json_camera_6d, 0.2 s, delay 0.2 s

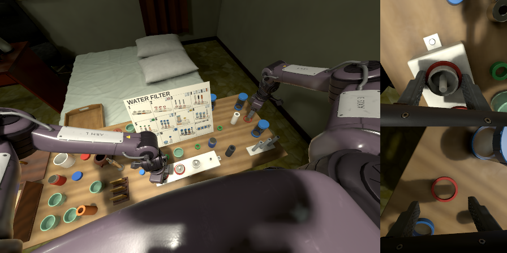R 376 -89 803, 0 53 85, -56 70 -44, 72. L -130 230 638, 0 54 84, 10 -84 54, 53. Base. Camera 1483, 0 -54 -84
{"right": {"position": [0.376, -0.089, 0.803], "rotation": [0.827, 0.476, -0.297, -0.562, 0.699, -0.443], "gripper": 0.072}, "left": {"position": [-0.130, 0.230, 0.638], "rotation": [-0.995, -0.086, 0.055, 0.103, -0.837, 0.538], "gripper": 0.053}, "base": [0.000, 0.000, 0.000]}

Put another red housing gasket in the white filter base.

{"right": {"position": [0.376, -0.062, 0.844], "rotation": [0.828, 0.469, -0.309, -0.561, 0.696, -0.447], "gripper": 0.072}, "left": {"position": [-0.131, 0.231, 0.639], "rotation": [-0.995, -0.086, 0.054, 0.102, -0.836, 0.540], "gripper": 0.066}, "base": [0.000, 0.000, 0.000]}
